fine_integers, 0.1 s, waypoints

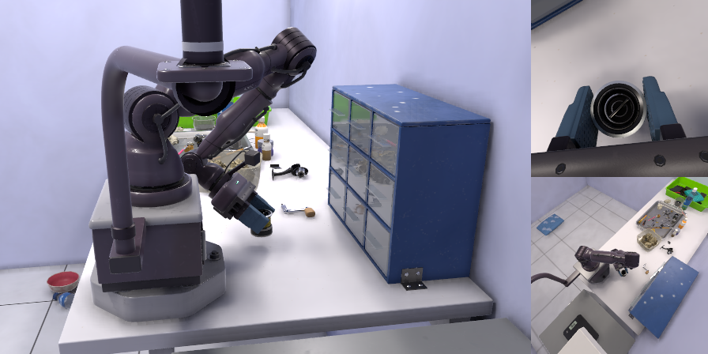R 206 122 64, 74 -30 -61, -38 -93 0, 45. Camera 53 -852 487, 15 93 -32, 99 -16 0
20621,12154,6422,26208,-5120,12967,4510

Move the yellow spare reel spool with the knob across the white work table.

14471,18490,6064,27780,-1334,13625,3514
